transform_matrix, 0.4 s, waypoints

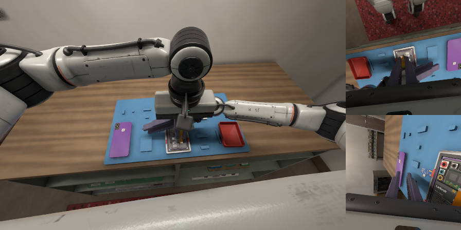R 407 50 57, 4 90 -43, -2 -43 -90, 20. L 328 -60 138, 0 0 -100, 8 100 0, 10. Base. Head -8 54. Camera 142 -10 507, 58 -8 -81, -13 -99 0
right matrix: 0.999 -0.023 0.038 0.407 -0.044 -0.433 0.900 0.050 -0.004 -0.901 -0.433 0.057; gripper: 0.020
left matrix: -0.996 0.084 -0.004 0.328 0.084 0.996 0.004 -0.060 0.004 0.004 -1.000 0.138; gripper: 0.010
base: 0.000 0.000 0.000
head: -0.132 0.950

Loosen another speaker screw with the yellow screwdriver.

right matrix: 0.999 -0.022 0.039 0.407 -0.044 -0.434 0.900 0.050 -0.003 -0.901 -0.434 0.057
left matrix: -0.493 0.870 -0.002 0.329 0.870 0.493 -0.002 -0.059 -0.001 -0.002 -1.000 0.138; gripper: 0.000
head: -0.147 0.939
